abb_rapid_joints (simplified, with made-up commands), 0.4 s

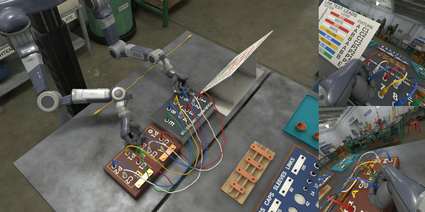R joints 13 49 -72 64 -21 -74 161, 701 -117 77, 86 21 -47, 22 -98 -3, 1, tips 16 35 106, 19 56 106, 7 45 63, -10 43 55, -22 42 50. L joints 8 22 -4 84 11 -38 59, 672 192 100, 63 -60 -50, -70 -71 -3, 0, tips 17 -36 106, 19 -57 107, 6 -45 63, -10 -43 55, -22 -42 50. Torso joints 555. Base. Camera 1149 -499 1058, -42 46 -78, 74 67 -1
T_ROB_R: MoveAbsJ [12.6,49.3,-72.1,64.2,-20.6,-73.7,161.2], v10, fine, tool0;
T_ROB_R: g_MoveTo 1.0;
T_ROB_R: Set_thumb [15.9,34.7,105.9];
T_ROB_R: Set_index [18.8,56.3,106.2];
T_ROB_R: Set_middle [6.6,45.2,62.6];
T_ROB_R: Set_ring [-10.2,43.4,55.4];
T_ROB_R: Set_little [-21.9,42.1,50.5];
T_ROB_L: MoveAbsJ [7.7,21.9,-4.1,83.7,11.2,-38.4,59.4], v10, fine, tool0;
T_ROB_L: g_MoveTo 0.5;
T_ROB_L: Set_thumb [17.4,-35.6,106.4];
T_ROB_L: Set_index [19.4,-57.2,107.1];
T_ROB_L: Set_middle [6.4,-45.0,62.8];
T_ROB_L: Set_ring [-10.3,-43.1,55.3];
T_ROB_L: Set_little [-22.1,-41.8,50.3];
Set_torso [554.9];
Set_base [0.0,0.0,0.0];

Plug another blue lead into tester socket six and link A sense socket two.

T_ROB_R: MoveAbsJ [13.2,49.0,-72.7,64.7,-21.2,-73.5,160.8], v10, fine, tool0;
T_ROB_R: g_MoveTo 0.0;
T_ROB_R: Set_thumb [17.8,42.7,102.9];
T_ROB_R: Set_index [20.0,50.0,102.6];
T_ROB_R: Set_middle [6.6,45.1,62.7];
T_ROB_R: Set_ring [-10.3,43.7,55.2];
T_ROB_R: Set_little [-21.2,41.3,51.0];
T_ROB_L: MoveAbsJ [7.9,21.8,-4.1,83.5,11.2,-38.4,59.2], v10, fine, tool0;
T_ROB_L: Set_thumb [16.4,-52.7,96.5];
T_ROB_L: Set_index [22.5,-38.3,92.1];
T_ROB_L: Set_middle [6.5,-45.0,62.9];
T_ROB_L: Set_ring [-10.5,-43.3,54.9];
T_ROB_L: Set_little [-21.4,-41.0,50.4];
Set_base [0.0,0.1,0.0];
